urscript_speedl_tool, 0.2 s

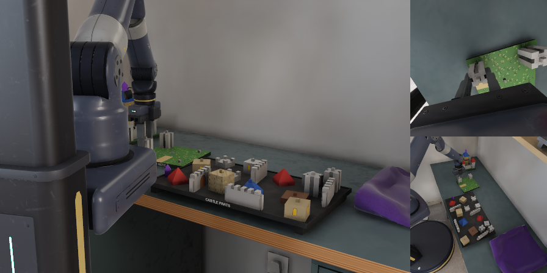R -182 404 1499, 0 100 1, 47 -1 88, 33. Base. Camera 1202, 0 25 97, 100 -1 0

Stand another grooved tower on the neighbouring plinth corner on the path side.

speedl(in_tool([-0.001, 0.000, 0.029, 0.00, 0.00, 0.00]), a=5)
rq_move(254)
set_base([0.000, 0.000, 0.00])
